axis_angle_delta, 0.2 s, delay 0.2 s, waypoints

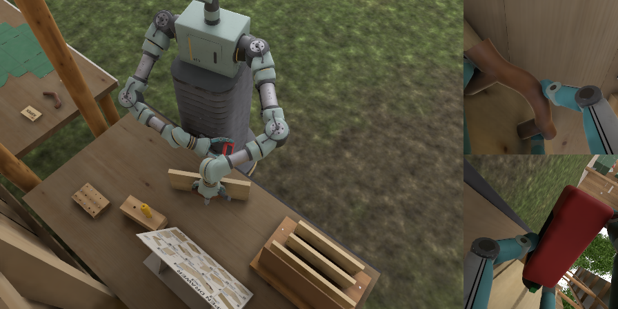R 358 213 824, -26 87 -43, -9 42 90, 77, tips 0 -9 144, 59 39 150, -44 40 151. L 591 241 843, 9 -9 -99, 95 32 5, 82, tips 0 5 145, 60 -30 147, -62 -42 147. Base. Camera 1077 547 2141, -48 -20 -86, -41 91 2

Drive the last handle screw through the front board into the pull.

right position: 0.1 -0.2 0.2; rotation: 0.21 -0.26 -0.94 0.9; gripper: 6.3; thumb: 0.0 3.3 -2.7; index: -2.2 -2.3 0.3; middle: 1.6 -3.0 -0.1
left position: 0.3 -0.1 0.0; rotation: 0.23 0.28 -0.93 2.6; gripper: 6.8; thumb: 0.0 -3.0 -2.4; index: -3.0 1.3 0.2; middle: 2.7 2.4 0.3
base: 0.0 0.1 0.0
